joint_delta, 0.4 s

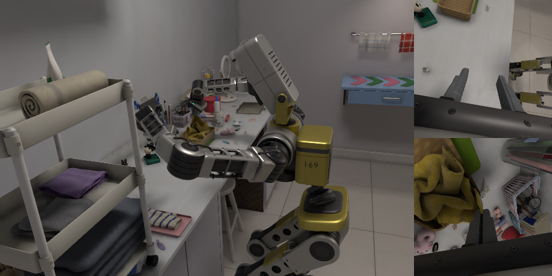R joints 116 48 -121 65 79 -73 -55, 604 -479 889, 34 -44 -83, 87 -19 46, 2. L joints 120 52 -104 97 140 -72 -50, 434 126 972, -4 -65 -76, -100 2 3, 50. Torso joints 236. Base. Camera -159 1219 1492, 35 -86 -37, -93 -36 -6

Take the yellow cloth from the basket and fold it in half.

R548517522538529456460498 L500500500501500501500500 B500500500
